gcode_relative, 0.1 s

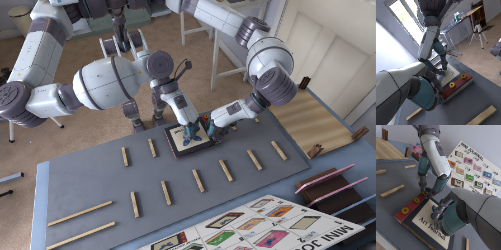R 729 60 848, 0 0 -100, 100 10 0, 0, tips 21 49 152, 33 69 154, 8 68 153. L 795 153 851, -2 -10 -99, 17 98 -11, 0, tips 22 -47 152, 34 -77 154, 8 -57 149. Base. Camera 1129 -100 1449, -56 23 -80, 41 91 -3

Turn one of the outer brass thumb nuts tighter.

T2 G91 G1 X0.8 Y1.1 Z-1.0 A0.0 B-0.1 C0.3 S0.0
